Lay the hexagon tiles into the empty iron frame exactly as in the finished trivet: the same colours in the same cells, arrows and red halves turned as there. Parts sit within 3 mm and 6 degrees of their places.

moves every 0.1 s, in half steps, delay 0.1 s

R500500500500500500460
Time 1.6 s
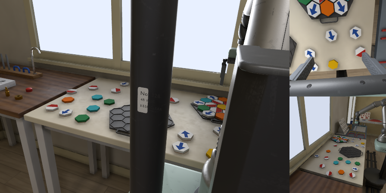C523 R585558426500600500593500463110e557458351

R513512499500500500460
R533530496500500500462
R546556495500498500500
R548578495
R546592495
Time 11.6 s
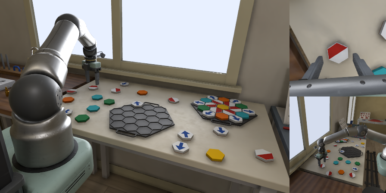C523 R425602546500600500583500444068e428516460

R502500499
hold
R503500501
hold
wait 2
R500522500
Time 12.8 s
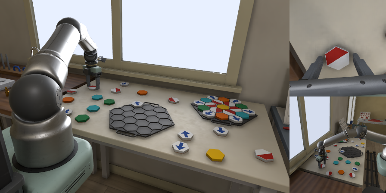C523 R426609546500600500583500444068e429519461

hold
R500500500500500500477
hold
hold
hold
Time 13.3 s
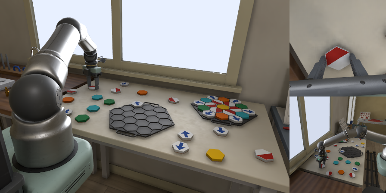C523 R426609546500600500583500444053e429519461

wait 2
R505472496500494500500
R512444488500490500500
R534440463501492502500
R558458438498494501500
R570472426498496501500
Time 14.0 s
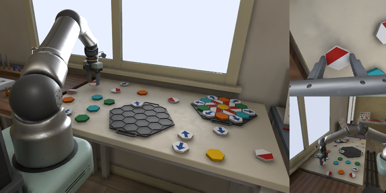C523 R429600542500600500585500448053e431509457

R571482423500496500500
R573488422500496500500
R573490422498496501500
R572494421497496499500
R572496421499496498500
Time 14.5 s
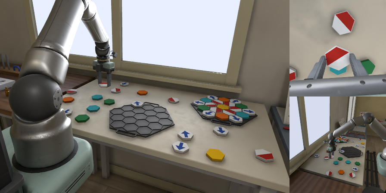C523 R449595521499600500588501452053e441489444

R573496422500496500500
R575498422498496501500
R573500422498496501500
R571500423500496500500
R573502422500496500500
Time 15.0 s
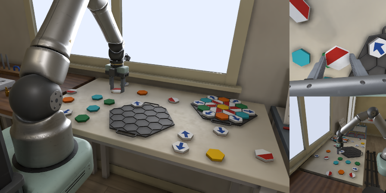C523 R470595499500600500589500455053e451478432

R572504421499494498500
R573504422
R573506422500496500500
R573508422498496501500
R573508422498496501500
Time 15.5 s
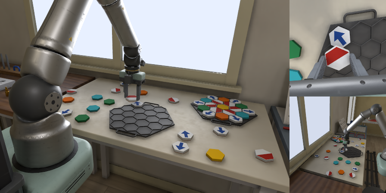C523 R490596477500600500591500459053e460472421

R573510422500496500500
R571514423500496500500
R560516437500496500500
R543516453
R524510474499498498500
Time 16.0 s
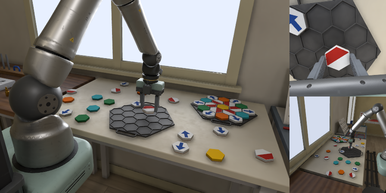C523 R509599457499600500593501463053e471472413

hold
hold
hold
R500518500
R499534498
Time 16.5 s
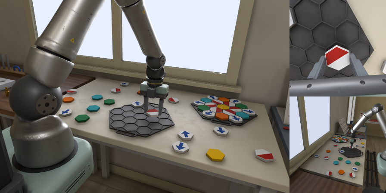C523 R512601453500600500593500464053e472472412

R500530500
R500516500500502500515
hold
hold
hold
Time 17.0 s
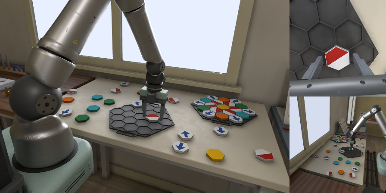C523 R512607453500600500593500463068e475475415

hold
hold
R504472498500506500500
R515446495500512500500
R546448486500512500500
R576468478500510500500
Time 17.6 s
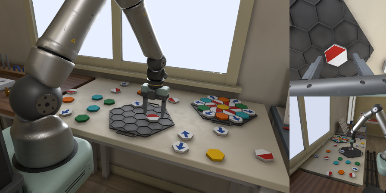C523 R513601453500600500591500459068e473472412

R591484474500510500500
R593492473500510500500
R594498475500508500500
R593502473500508500500
R593506473500510500500
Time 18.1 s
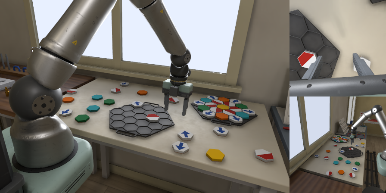C523 R537596446500600500587500451068e482476409

R593508473500510500500
R592510475500508500500
R594510475502508499500
R593514473501510497500
R588516473499510498500
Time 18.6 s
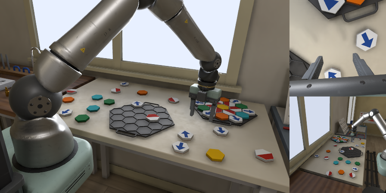C523 R563598439499600500582501443068e497487407

R575516481500508500500
R556514484500506500500
R531508491
hold
hold
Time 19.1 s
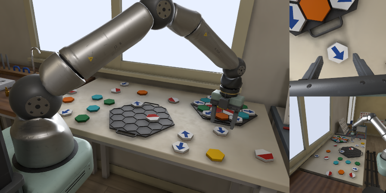C523 R580602434499600500579500438068e507498406

hold
hold
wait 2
R498500501
hold
hold
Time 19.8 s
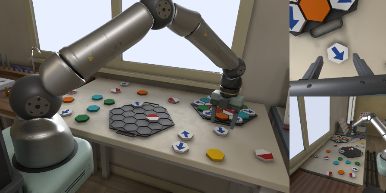C523 R580602434500600500579500438068e507498406

hold
R500524500
R500544500
R500540500
R500520500
hold
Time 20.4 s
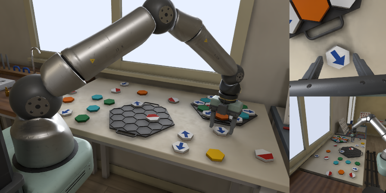C523 R580608434499600500579500438068e509501407

R500502500
R500500500500500500477
hold
R500500500
hold
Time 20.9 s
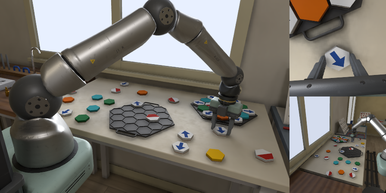C523 R580609434500600500579500438053e509502407

hold
R500500500500500500490
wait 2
R494470501500488500500
R486446504500476500500
R469450509502470499500
R453472512500466500500
R446484512500464500500
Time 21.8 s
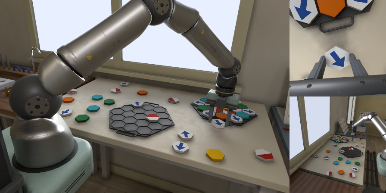C523 R575601435500600500589500454053e506495405

R445488515500462500500
R445492515500462500500
R444494516500462500500
R441498515500464500500
R443500514498464501500
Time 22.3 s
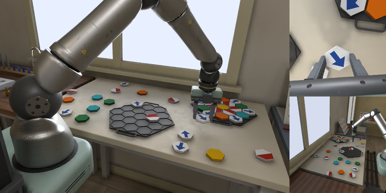C523 R560598439501600500599499488053e498485403

R444500516499462503500
R445500515501462502500
R443502514500464500500
R443504514500464500500
R444504516500464500500
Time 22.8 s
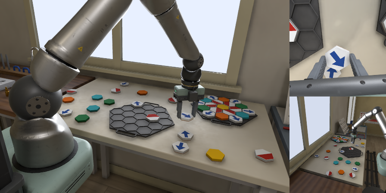C523 R544599443500600500597500524053e492479402

R445504513500464500500
R444506516500462500500
R445508515501464502500
R455508511501470502500
R465506509500476500500
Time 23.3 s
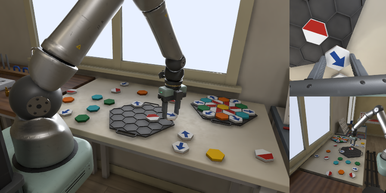C523 R529600447500600500583500556053e487476402

R480504504
R494500502500496500500
hold
R500500500
R500504500
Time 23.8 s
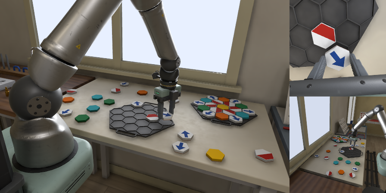C523 R525601448500600500578500563053e486475402

R500518500
R502532499
R502528499
R500516500500500500515
R500506500
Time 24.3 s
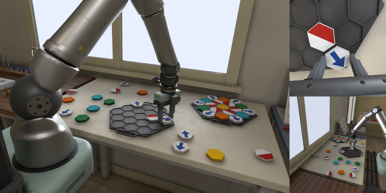C523 R525607448500600500578500562053e488478404

hold
R500500500
hold
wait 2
R506472498
R516444491500498500500
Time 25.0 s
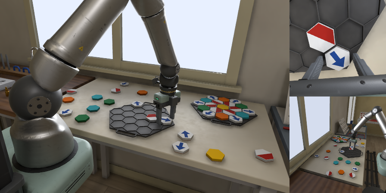C523 R525606448500600500578500562068e488478405

R540446472
R566466456500498500500
R581480450
R582488447
R582494447500498500500
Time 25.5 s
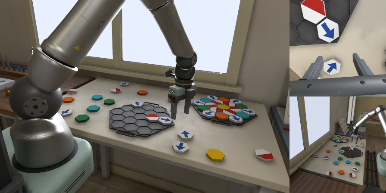C523 R541595438500600500577500564068e489475396

R584498446
R584500446
R584502446
R582504447
R582506447499498498500
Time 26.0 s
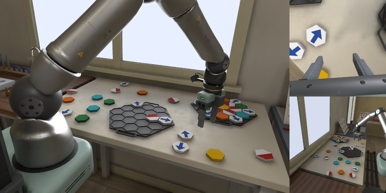C523 R564595423500600500577500564068e500481388

R582506447
R584508446500498500500
R584510446
R582512447
R581514450
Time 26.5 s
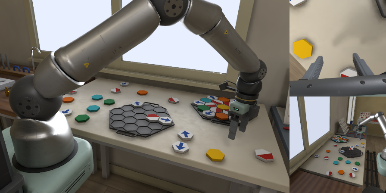C523 R587597408499600500575501566068e512493382

R581516450499498498500
R567516458
R549514468
R527508482
R508504494
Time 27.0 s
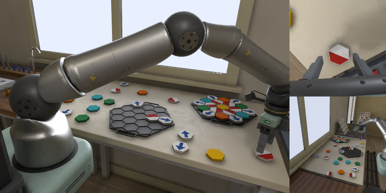C523 R604601397500600500575500566068e522510377

hold
hold
R503522501
R503544501502498499500
R501540502
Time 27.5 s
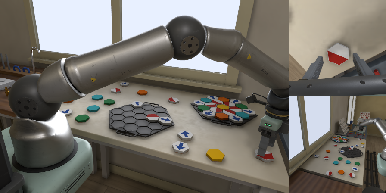C523 R605605397500600500575500566068e523512377

R500520500500500500500
R500506500
hold
R500500500500500500477
hold
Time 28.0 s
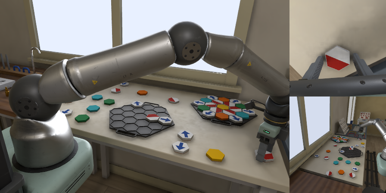C523 R605609397500600500574500567068e524515377

hold
hold
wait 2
R494470502500512500500
R485444511500522500500
R460442528500524500500
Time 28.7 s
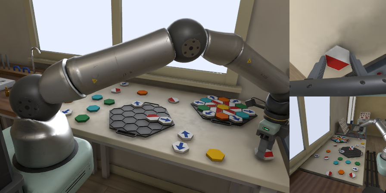C523 R604605397500600500578500562053e523513377

R435460546500522500500
R420472557500522500500
R416480558501522502500
R416488558499522503500
R416490558498522501500
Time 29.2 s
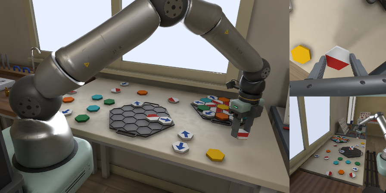C523 R585596411500600500590499544053e512494383

R414492559500522500500
R416494558501522502500
R416498558501522502500
R417498560500522500500
R414498559500522500500
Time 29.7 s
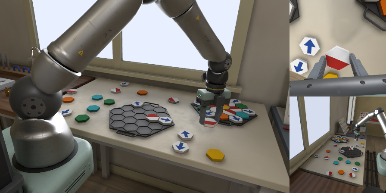C523 R562595427500600500597500523053e499482392

R414500559501522502500
R416502558501522502500
R417502560500522500500
R417502560498522501500
R416504558500522500500
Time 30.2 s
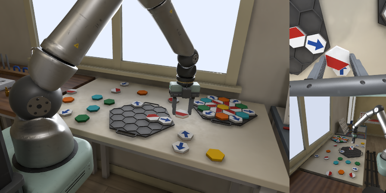C523 R538595444500600500600500502053e487475402

R416506558500524500500
R416506558500522500500
R416508558501522502500
R416508558501522502500
R415510561500522500500
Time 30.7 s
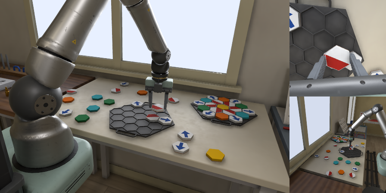C523 R515597460500600500598500480053e475473411

R418514557500522500500
R433516546500518500500
R450516535501514502500
R472510521501508502500
hold
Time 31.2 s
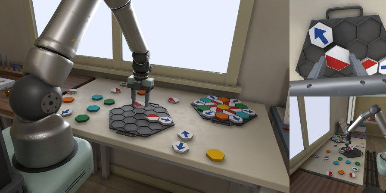C523 R497601473500600500593500464053e466474421

hold
hold
R499518498
R499534498
R500530500
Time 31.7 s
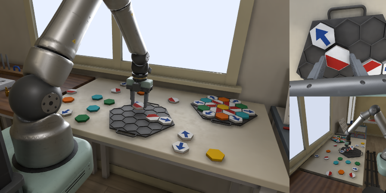C523 R496603473500600500593500463053e466475422

R500516500499500498515
hold
hold
R500500500
hold
hold
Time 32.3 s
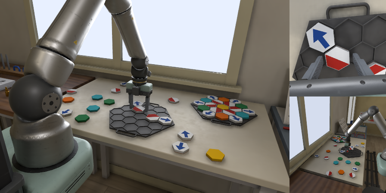C523 R496607473500600500593500463068e467477425

R494472501500496500500
R483446501500494500500
R448450501500492500500
R413470505500492500500
R397486508500494500500
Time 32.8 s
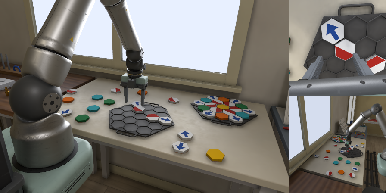C523 R488598473500600500595500468068e462472420

R394496507500494500500
R395504509500494500500
R395510509501494502500
R396514506499494503500
R400516506498494501500
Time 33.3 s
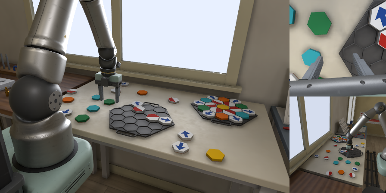C523 R459598476500600500596500473068e449469420

R413516505500494500500
R434514504500494500500
R464508503
hold
hold
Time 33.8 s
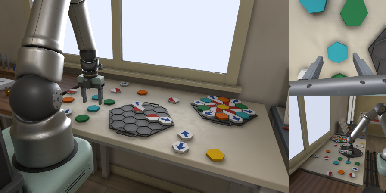C523 R441601477500600500597499478068e440470423

hold
R501524502
R503546501
R503540501
R500520500
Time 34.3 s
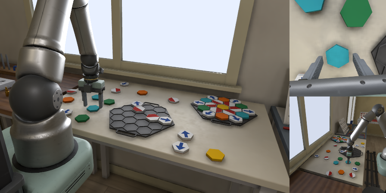C523 R442608477500600499597500478068e440472427

hold
R500502500
R500500500500500500477
hold
hold
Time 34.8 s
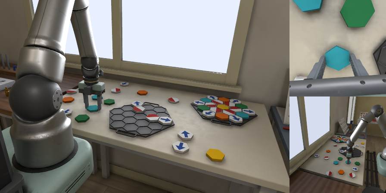C523 R442609477500600500597500478053e440474429

hold
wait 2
R506470498500502500500
R516444491501506502500
R547446473501506502500
R580464459500506500500
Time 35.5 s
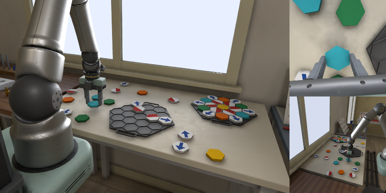C523 R444601475500600500597500475053e441470424

R595478452500506500500
R598486449500504500500
R598494449499504498500
R598498449499506498500
R598500449
